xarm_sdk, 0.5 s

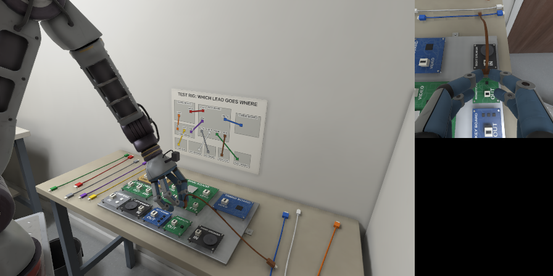R 730 -71 107, 23 -54 -81, -91 -41 1, 6, tips 19 -7 146, 18 15 147, -18 25 147, -18 -25 147. Base. Camera 435 -581 531, 57 74 -35, 80 -60 3
arm.set_servo_cartesian([730.1, -71.5, 107.1, 178.9, -36.1, -65.0])
arm.set_gripper_position(38)
arm.move_thumb(19.0, -7.0, 145.5)
arm.move_index(18.4, 14.6, 146.5)
arm.move_middle(-18.4, 24.6, 146.7)
arm.move_ring(-18.4, -24.6, 146.6)
base.move(0.0, 0.0, 0.0)

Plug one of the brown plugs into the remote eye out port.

arm.set_servo_cartesian([720.0, -56.0, 68.9, 175.8, -34.5, -63.1])
arm.set_gripper_position(0)
arm.move_thumb(18.9, 26.8, 120.8)
arm.move_index(18.4, -36.4, 105.5)
arm.move_middle(-18.4, 24.9, 146.7)
arm.move_ring(-18.4, -24.9, 146.7)
